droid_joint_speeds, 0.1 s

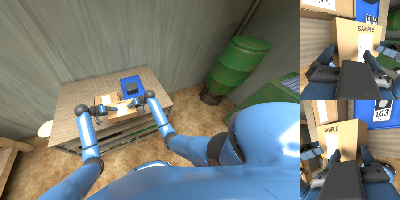R joints -8 17 94 31 -86 7, 592 -24 923, 30 56 -77, 20 -83 -53, 65. L joints 7 17 95 37 -95 -5, 591 147 925, 29 -56 -77, -20 -83 53, 94. Torso joints 687. Base. Head -17 52. Camera 102 -22 1606, 59 -18 -79, -29 -96 0

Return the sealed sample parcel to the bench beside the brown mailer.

[-0.46, 0.10, -0.14, -0.21, 0.25, 0.36, 0.32, 0.48, 0.10, -0.14, 0.13, -0.25, -0.38, 0.00, 0.000, 0.000, 0.000, 0.00, 0.00, 0.00]
